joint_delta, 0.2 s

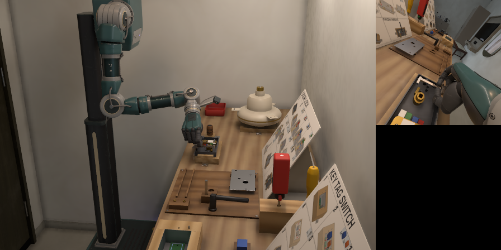R joints -4 10 -12 103 -42 -96 100, 419 -297 45, 18 -22 -96, 0 -97 23, 0, tips 18 35 106, 19 56 108, 6 45 63, -10 43 56, -22 41 51. Torso joints 890. Base. Camera 611 -1783 693, -15 93 -35, 99 15 -2

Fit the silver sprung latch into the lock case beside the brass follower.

R503510490497509494511501t500504498i501496498m500500500r500500500l501500501 B500500500
